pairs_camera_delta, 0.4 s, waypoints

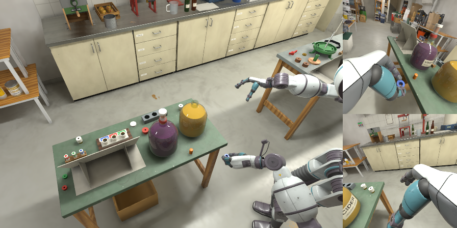R 500 -153 1468, -63 64 43, -29 -71 64, 119, tips 21 -14 152, 30 130 154, 6 130 155. L 316 238 1171, -28 -1 96, 92 -28 27, 10, tips 21 -37 153, 23 -80 155, 9 -54 83. Base. Camera 1185, 1 -68 -74

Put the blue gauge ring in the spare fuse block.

R: position x=+0 y=+0 z=+0 thumb thumb_x=+0 thumb_y=+0 thumb_z=+0 index index_x=+0 index_y=+0 index_z=+0 middle middle_x=+0 middle_y=+0 middle_z=+0 | L: position x=+0 y=+0 z=+0 grip=-10 thumb thumb_x=+0 thumb_y=-4 thumb_z=-1 index index_x=+0 index_y=+4 index_z=-1 middle middle_x=+0 middle_y=+0 middle_z=+0 | base forward=-5 left=-39 turn_left=+2.9
